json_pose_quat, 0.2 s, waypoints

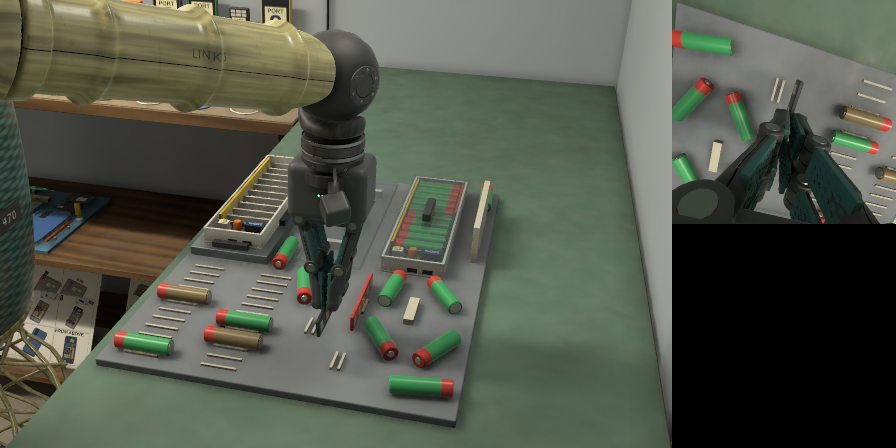R 689 -130 86, 0 0 -100, -100 0 0, 3. Camera 879 -876 541, -22 87 -44, 97 25 1
{"arm": {"position": [0.689, -0.130, 0.086], "rotation": [0.001, 0.707, -0.707, -0.001], "gripper": 0.003}}

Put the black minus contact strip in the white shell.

{"arm": {"position": [0.664, -0.085, 0.093], "rotation": [0.001, 0.705, -0.709, -0.001], "gripper": 0.000}}
